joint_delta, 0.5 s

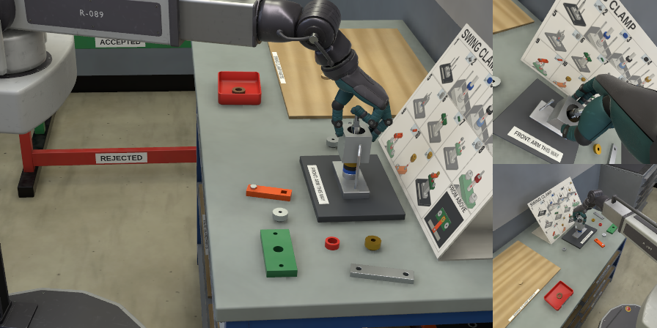R joints 10 91 113 11 -62 -22, 719 -77 988, -10 -2 -99, 98 15 -10, 44, tips 15 16 122, 24 75 123, 6 75 123, -8 28 64, -17 31 56. Torso joints 686. Camera 589 -1377 1661, -5 86 -50, 100 7 3

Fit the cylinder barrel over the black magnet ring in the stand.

R500493500500507500486t502531491i498483497m500483495r500500499l500500501
